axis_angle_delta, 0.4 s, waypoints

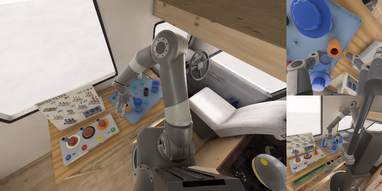R 429 290 133, 0 0 -100, -91 42 0, 74, tips 0 -50 176, 30 125 157, 0 47 178, -30 123 159. Base. Camera 10 153 897, 55 -2 -84, -5 -100 0

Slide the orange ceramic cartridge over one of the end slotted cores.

position: 0.0 0.1 -2.9; gripper: 5.8; thumb: 0.0 0.8 0.0; index: 0.0 0.0 0.0; middle: 0.0 -0.9 0.0; ring: 0.0 0.2 -0.2
base: 0.0 0.0 0.0
